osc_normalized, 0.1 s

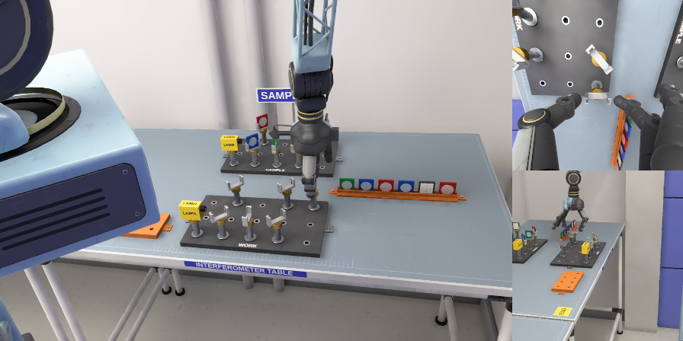R 631 391 103, 2 3 -100, 63 77 4, 57, tips 0 -41 176, 30 107 169, 0 39 178, -30 107 170. Base. Camera 131 -454 737, 33 79 -52, 90 -43 -10

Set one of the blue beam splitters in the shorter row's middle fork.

[0.030, -0.001, 0.054, 0.000, 0.000, 0.000, 0.24, 0.000, 0.000, 0.000, 0.000, 0.021, -0.025, 0.000, 0.000, 0.000, 0.000, 0.020, -0.021, 0.000, 0.000, 0.000]
